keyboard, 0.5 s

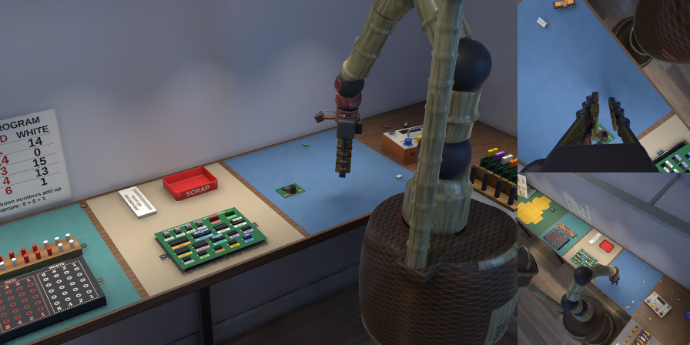R 245 890 1603, -1 100 -1, -16 -1 -99, 20. Base. Camera 990, -1 49 87, 100 1 0

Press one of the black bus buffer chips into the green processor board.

> d125 w55 e10
